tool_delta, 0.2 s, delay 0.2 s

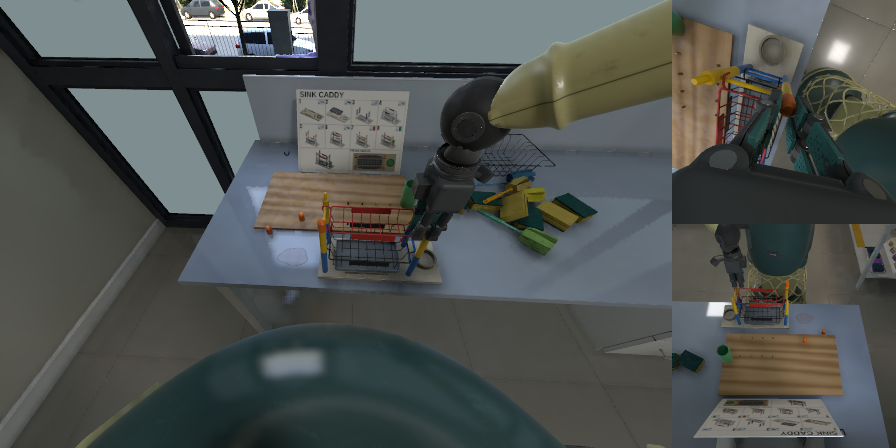R 185 362 297, 1 100 0, -5 0 -100, 18. Camera 576, 0 76 65, 100 0 0

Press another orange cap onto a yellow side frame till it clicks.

R500500500500500500518
